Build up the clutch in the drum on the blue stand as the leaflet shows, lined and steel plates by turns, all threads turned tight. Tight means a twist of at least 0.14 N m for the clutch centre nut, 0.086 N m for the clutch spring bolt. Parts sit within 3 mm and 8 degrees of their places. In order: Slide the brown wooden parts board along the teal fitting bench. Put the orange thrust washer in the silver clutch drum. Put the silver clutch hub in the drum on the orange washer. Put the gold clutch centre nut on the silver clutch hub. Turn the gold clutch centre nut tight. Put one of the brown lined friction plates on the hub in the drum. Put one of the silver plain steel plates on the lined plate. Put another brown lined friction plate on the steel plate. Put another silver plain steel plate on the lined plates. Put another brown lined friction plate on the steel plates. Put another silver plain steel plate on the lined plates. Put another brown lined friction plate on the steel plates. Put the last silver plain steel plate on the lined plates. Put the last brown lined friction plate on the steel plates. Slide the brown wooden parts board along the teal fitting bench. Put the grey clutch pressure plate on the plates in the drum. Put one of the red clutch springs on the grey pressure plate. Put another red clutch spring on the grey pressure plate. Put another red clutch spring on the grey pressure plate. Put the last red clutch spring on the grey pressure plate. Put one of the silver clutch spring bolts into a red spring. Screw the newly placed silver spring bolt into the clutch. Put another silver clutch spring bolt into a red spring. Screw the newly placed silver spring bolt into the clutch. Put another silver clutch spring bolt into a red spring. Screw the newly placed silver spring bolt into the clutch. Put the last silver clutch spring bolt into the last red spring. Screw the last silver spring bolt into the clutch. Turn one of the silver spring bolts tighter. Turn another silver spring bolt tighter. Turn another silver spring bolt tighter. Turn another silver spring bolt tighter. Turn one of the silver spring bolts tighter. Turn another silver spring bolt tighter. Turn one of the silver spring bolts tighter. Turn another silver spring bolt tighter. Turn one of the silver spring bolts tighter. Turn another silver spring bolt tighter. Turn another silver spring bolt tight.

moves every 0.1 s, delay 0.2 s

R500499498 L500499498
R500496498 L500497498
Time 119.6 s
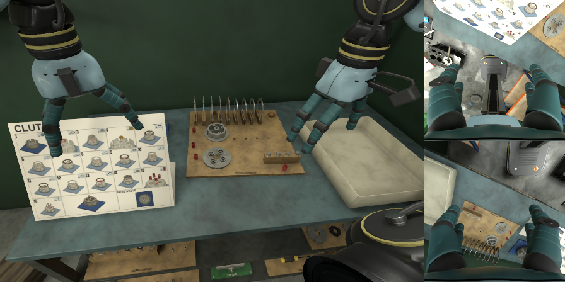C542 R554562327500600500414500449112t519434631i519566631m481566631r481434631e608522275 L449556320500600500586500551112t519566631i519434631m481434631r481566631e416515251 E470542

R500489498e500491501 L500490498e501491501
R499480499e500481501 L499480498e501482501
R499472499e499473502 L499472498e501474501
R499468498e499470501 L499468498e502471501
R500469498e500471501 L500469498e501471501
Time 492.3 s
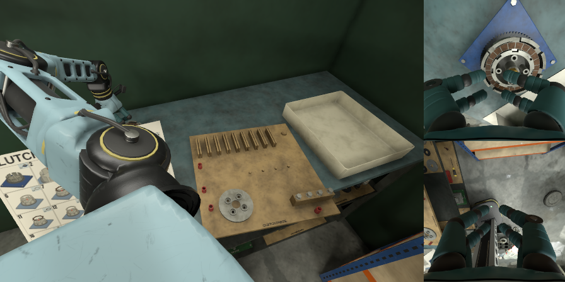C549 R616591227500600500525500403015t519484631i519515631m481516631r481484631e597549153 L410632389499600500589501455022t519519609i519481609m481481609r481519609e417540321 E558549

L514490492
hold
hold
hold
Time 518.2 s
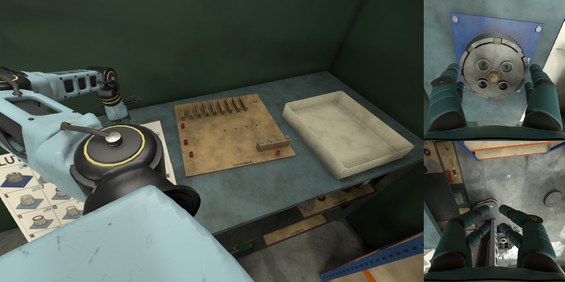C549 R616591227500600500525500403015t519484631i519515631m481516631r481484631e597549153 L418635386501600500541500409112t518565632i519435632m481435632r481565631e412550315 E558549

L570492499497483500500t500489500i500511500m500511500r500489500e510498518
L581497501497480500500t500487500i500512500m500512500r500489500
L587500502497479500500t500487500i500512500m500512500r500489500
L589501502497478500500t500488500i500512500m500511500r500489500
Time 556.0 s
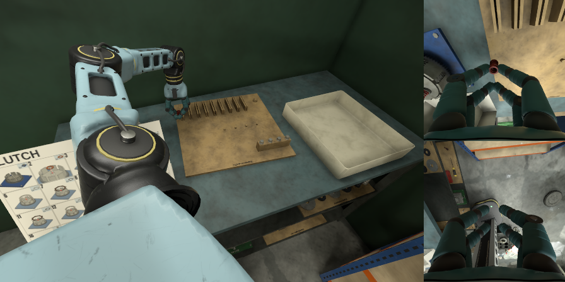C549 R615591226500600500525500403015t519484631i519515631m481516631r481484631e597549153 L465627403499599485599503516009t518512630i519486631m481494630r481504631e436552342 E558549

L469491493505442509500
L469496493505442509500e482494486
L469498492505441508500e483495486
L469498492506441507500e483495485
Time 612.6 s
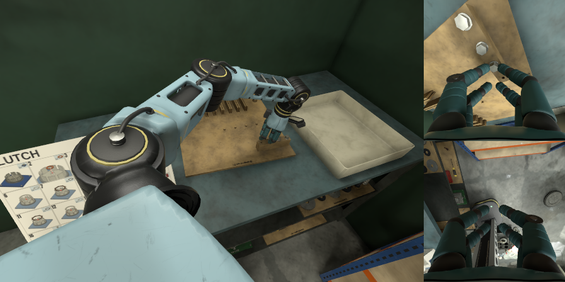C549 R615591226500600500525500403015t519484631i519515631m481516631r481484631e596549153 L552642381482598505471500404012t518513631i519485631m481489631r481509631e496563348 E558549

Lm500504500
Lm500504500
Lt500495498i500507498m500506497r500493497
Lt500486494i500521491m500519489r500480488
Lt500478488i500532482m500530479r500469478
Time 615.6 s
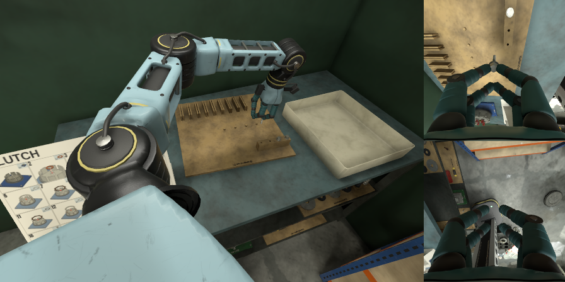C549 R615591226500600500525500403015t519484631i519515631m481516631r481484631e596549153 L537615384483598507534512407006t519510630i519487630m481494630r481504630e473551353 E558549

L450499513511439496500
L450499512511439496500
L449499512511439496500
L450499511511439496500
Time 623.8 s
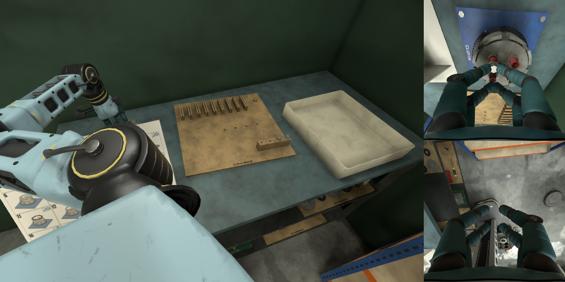C549 R615591227500600500525500403015t519484631i519515631m481516631r481484631e597548153 L417628381518598505486497599006t518510630i519488630m481494630r481504630e408565302 E558549

L494500490500584500500i502532480e505492519
L492500491500583500500i502532480e505491518
L491499493500583500500i502532480e505492517
L489499494500583500500i502532480e504491514
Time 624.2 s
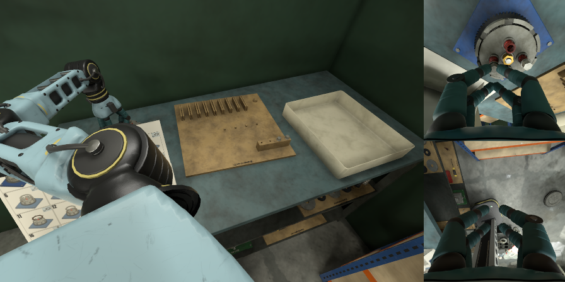C549 R615591227500600500525500403015t519484631i519515631m481516631r481484631e597549154 L416629377514598488576497565006t518510630i519488630m481494630r481504630e409563308 E558549

L489500497500584500500i502532480e503490512
L488500499500584500500i502532480e502489508
L489500501500584501500i502532480e500489504
L490499504500583501500i502532480e499489501
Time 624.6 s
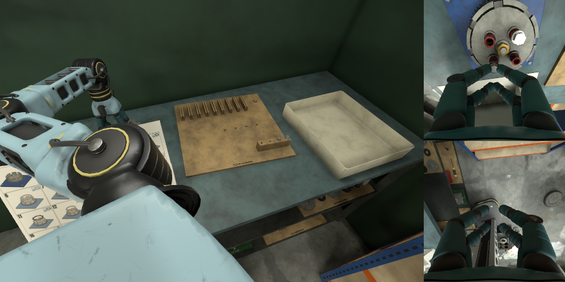C549 R615591227500600500525500403015t519484631i519515631m481516631r481484631e597549154 L413629376502598482600497493006t518511630i519488630m481494630r481504630e410560311 E558549

L491499506500582501500i502532480e498491498
L493499507500578500500t500482491i502526485m500526483r500473482e497492495
L495500506500560500500t500493497i501511495m500511495r500489494
L497500503500538500500t500501500i500499500m500499500r500501500
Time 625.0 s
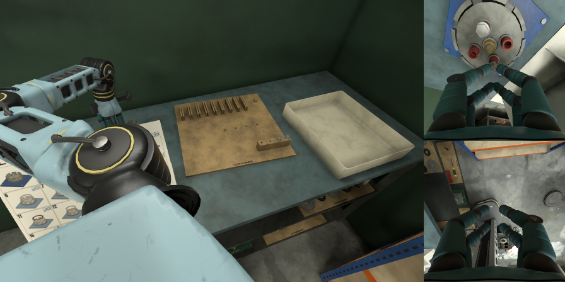C549 R616591227500600500525500403015t519484631i519515631m481516631r481484631e597549154 L410629378487598487559497419006t518511630i519488630m481494630r481504630e410558311 E558549

Lt500503500i500497500m500497500r500503500
L499499500t500505500i500495500m500495500r500504500
Lt500507500i500492500m500491500r500512500
L500499499500501500500i500493501m500491500
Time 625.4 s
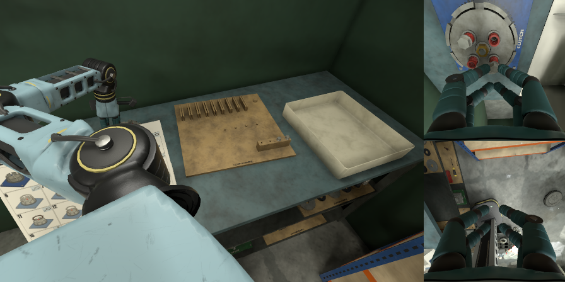C549 R616591227500600500525500403015t519484631i519515631m481516631r481484631e597549154 L409629379483598492529497404013t518514630i519485630m481491630r481507631e409556309 E558549

Lt500503501i500498501m500493501
Li500501501
Lr500502500
Lt500499500m500499500
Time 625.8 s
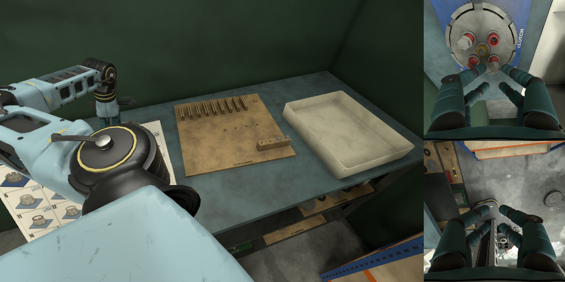C549 R616591227500600500525500403015t519484631i519515631m481516631r481484631e597549153 L410629379483598492528497404023t518519631i519480631m481483631r481517631e409556309 E558549

Lm500499500
hold
L500499498
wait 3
L501500496500475500500
L502500494500451500500e503507506
L505500493500430500500e504510508
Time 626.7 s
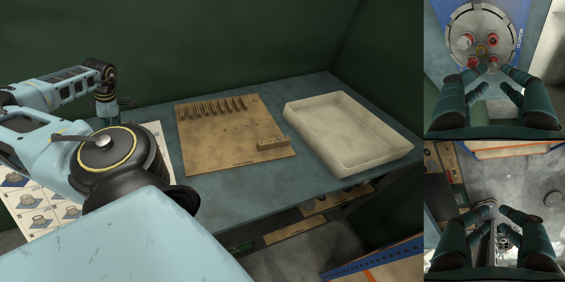C549 R616591227500600500525500403015t519484631i519515631m481516631r481484631e597549154 L410629379483598492529497404021t518518631i519481631m481482631r481518631e409556309 E558549

L507500493500421500500e503511504
L508499494500418500500e502511502
L509499495499417500500e501510499
L510499497499417500500e500511497
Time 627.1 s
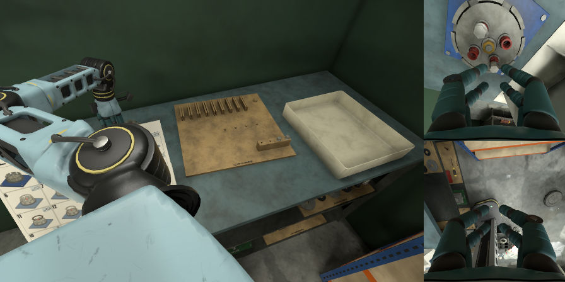C549 R616591227500600500525500403015t519484631i519515631m481516631r481484631e597549153 L411629377492598483584497446021t518518631i519481631m481482631r481518631e410559311 E558549

L510499499500417500500e498510492
L510499502500417500500e497510488
L509499504500417500500e496510485
L508499505500417499500e495509482
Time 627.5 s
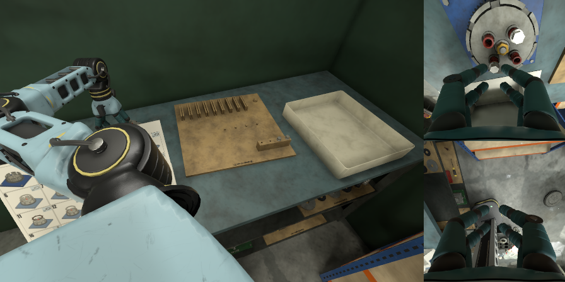C549 R616591227500600500525500403015t519484631i519515631m481516631r481484631e597548153 L415629376508598483595497531021t518518631i519481631m481482631r481518631e410562309 E558549

L506499507500417499500e495509481
L504499508500416499500e495507481
L501499509500416499500e496507481
L499500509500416499500e496505482
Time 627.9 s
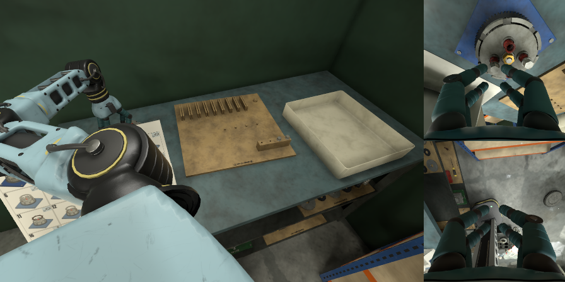C549 R616590227500600500525500403015t519484631i519515631m481516631r481484631e597548154 L417629378518598496536497593021t518518631i519481631m481482631r481518631e409564304 E558549

L497499509501417499500e497504485
L495499508501417499500e497502487
L493499507501417499500e498501491
L492499505500417499500e499500495
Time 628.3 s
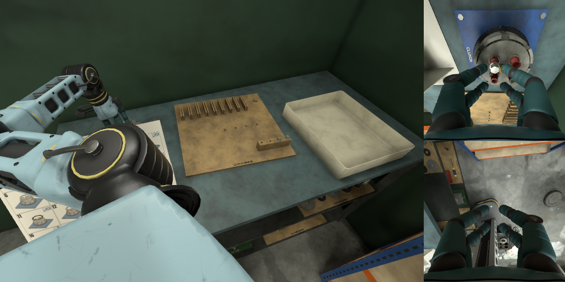C549 R616591227500600500525500403015t519484631i519515631m481516631r481484631e597548154 L417629382515598512450497587021t518518631i519481631m481482631r481518631e408566299 E558549

L491499504500416499500
L490499501500416500500e501501504
L489500499500416500500t500495500i500505500m500505500r500495500e502503507
L490500497501417500500e504507511
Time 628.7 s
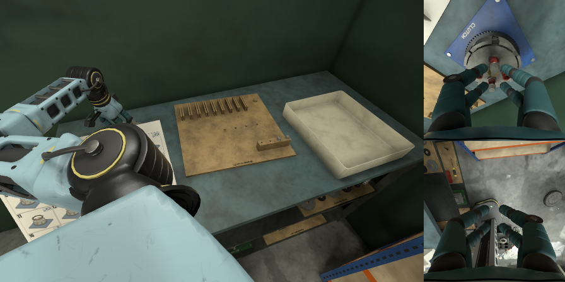C549 R616591227500600500525500403015t519484631i519515631m481516631r481484631e597549154 L414629384500598519401497516021t518518631i519481631m481482631r481518631e407566298 E558549

L491499495501421500500t500495500i500505500m500505500r500495500e504505511
L493499496501441500500t500495500i500505500m500505500r500495500e504505511
L496499497500469500500t500496498i500506498m500506498r500494498
L501499500500509500500t500487494i500519491m500519491r500482491
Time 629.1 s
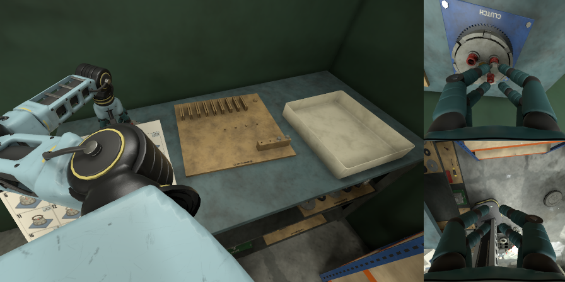C549 R616591227500600500525500403015t519484631i519515631m481516631r481484631e597548154 L411629383486598512424497435012t518514631i519485631m481486631r481514631e408567301 E558549

L504499502500543500500t500480489i500530482m500528483r500472483e497496493
L507499503500566500500t500481490i500528483m500524485r500477485e496495489
L509498502501577500500i500528484m500521487r500479487e496495488
L510498500501582500500t500481491i500529484m500522487r500478487e497496491
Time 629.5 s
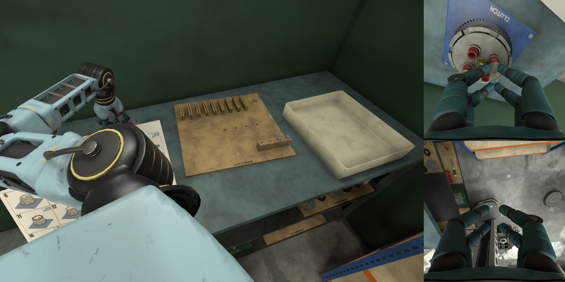C549 R616590227500600500525500403015t519484631i519515631m481516631r481484631e597549153 L411629383487598513419497441007t518511630i519488630m481495628r481505628e408567300 E558549

L511498498501583501500t500480490i500529483m500522486r500478486e498497494
L510498496501583500500e500500498
L509498493501583500500e500498501
L508498491501584500500e501498506
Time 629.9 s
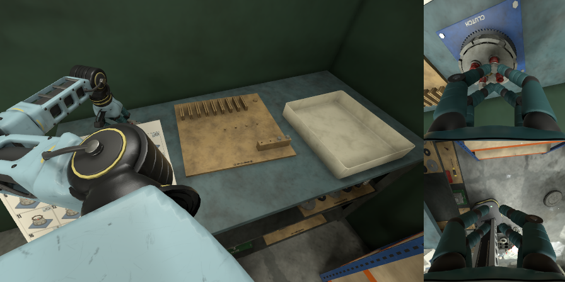C549 R616590227500600500525500403015t519484631i519515631m481516631r481484631e597548153 L415629384502598519403497523007t518511630i519488630m481495628r481505628e407566298 E558549

L506499490501584500500t500481491r500479487e502498510
L504498489501584500500e503498514
L502498488501584500500i500528484m500521487e504497517
L500499488500584500500e505496518
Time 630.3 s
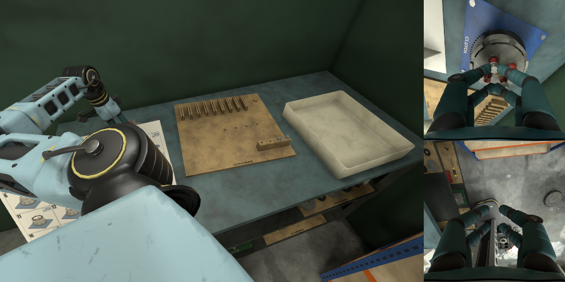C549 R616591227500600500525500403015t519484631i519515631m481516631r481484631e597548153 L417629382516598511456497590007t518511630i519488630m481495628r481505628e408565300 E558549

L498499488500584500500e505493519
L495499489500583500500t500482491i500527485m500520488r500480488e505492519
L493498490500583500500e504489516
L491498492500583500500i500526485e504490515
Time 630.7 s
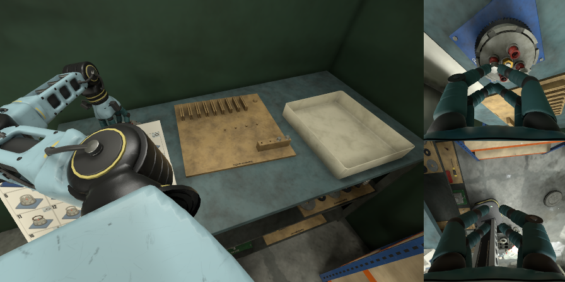C549 R616591227500600500525500403015t519484631i519515631m481516631r481484631e597549153 L417629378518598494543497590007t518511630i519488630m481495628r481505628e409564306 E558549

L490499494500584500500e504490514
L489499497500584500500e503490509
L489498499500584500500e502490507
L490498501500583500500e500490503
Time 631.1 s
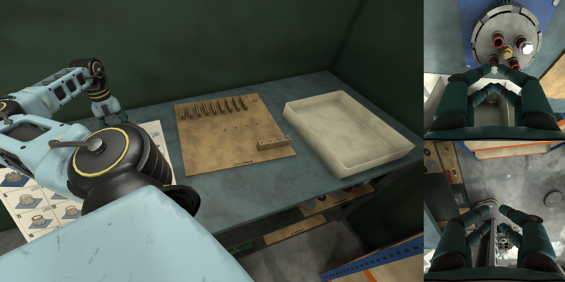C549 R616591227500600500525500403015t519484631i519515631m481516631r481484631e597548153 L415629376507598482597497524007t518511630i519488630m481495628r481505628e410561310 E558549

L490498503500583500500e498490498
L492498505500582500500e497490495
L493498506500577500500t500486494i500520490m500515492r500485492e497492495
L496498505500558500500t500495498i500507497m500505497r500495497
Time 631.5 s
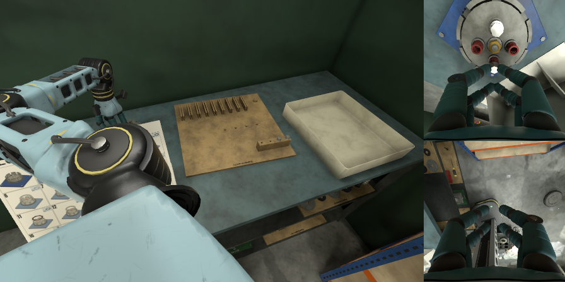C549 R616590227500600500525500403015t519484631i519515631m481516631r481484631e597549153 L411629377491598483580497440007t518511630i519488630m481495628r481505628e410557311 E558549

L497498503500536500500t500501500i500499500m500499500r500501500
Lt500503500i500497500m500497500r500503500
L499499499t500505500i500496500m500496500r500504500
hold
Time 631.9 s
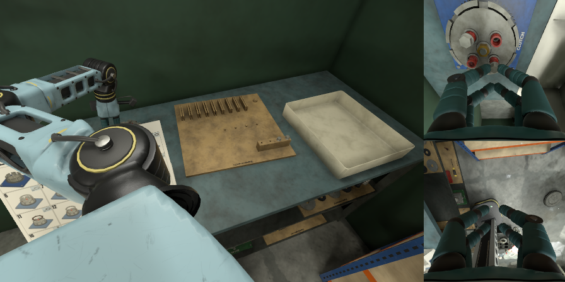C549 R616591227500600500525500403015t519484631i519515631m481516631r481484631e597549153 L410629379483598491531497405010t518513631i519486631m481493628r481507628e409556310 E558549

Lt500502500m500496500r500504500
Lt500501500m500494501r500506501
Lt500501500i500499500m500493502r500507502
L500499499500496500500t500502500i500499500m500494502r500506502
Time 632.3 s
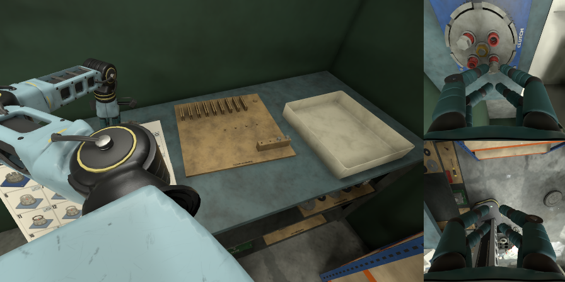C549 R616591227500600500525500403015t519484631i519515631m481516631r481484631e597549153 L409629379483598492528497404017t518517631i519483631m481490628r481511628e409556310 E558549

L501499496500475500500i500499500m500495502r500504502
L503499494500451500500r500503501e503506506
L505499492500432500500r500502501e503508505
L507500492500422500500e503512505
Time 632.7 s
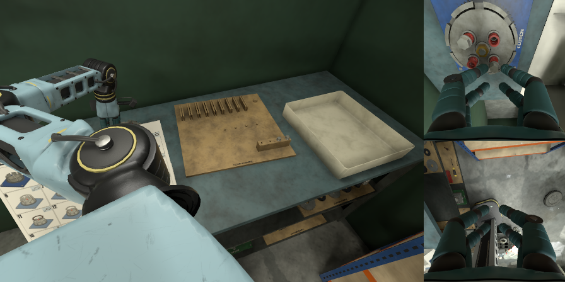C549 R616591227500600500525500403015t519484631i519515631m481516631r481484631e597549154 L410629378484598490540497408020t518518631i519482631m481483631r481517630e410556310 E558549

L509499493500419500500e502512503
L509499495500417500500e501512500
L510499497500417500500e499510495
L510499499500417500500e498511493
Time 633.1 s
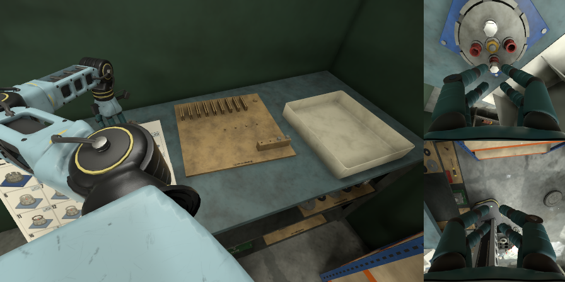C549 R616591227500600500525500403015t519484631i519515631m481516631r481484631e597548153 L412629376496598482594497465020t518519631i519482631m481482631r481518631e410560311 E558549

L510499502500417500500
L509499504500417499500
L508499506500416499500e495508482
L506499507500416499500e495509481
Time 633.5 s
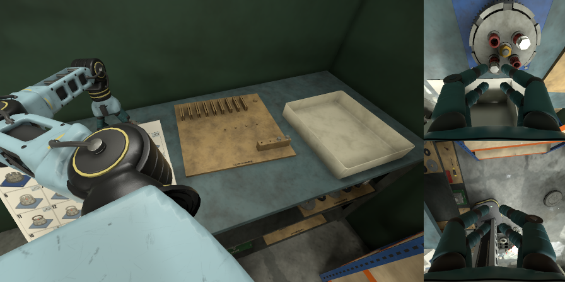C549 R616591227500600500525500403015t519484631i519515631m481516631r481484631e597548153 L416629376512598485586497551020t518519631i519482631m481482631r481518631e410562308 E558549

L504499508500416499500e495508481
L501499509500417499500e496507481
L499499509500417499500e496504482
L497499509500417499500e497504485
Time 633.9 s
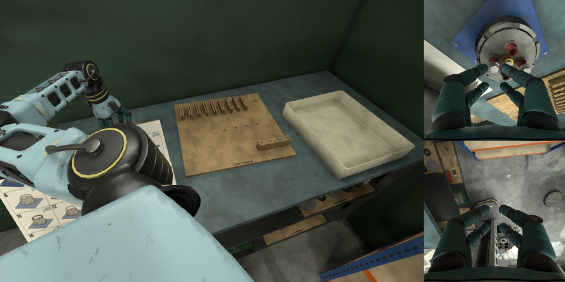C549 R616590227500600500525500403015t519484631i519515631m481516631r481484631e597548154 L418629379519598500514497599020t518519631i519482631m481482631r481519631e408565303 E558549

L495499508500417499500e497501486
L493499507500416499500e498501491
L492499505501416500500e499500495
L491500504501416500500e500501499
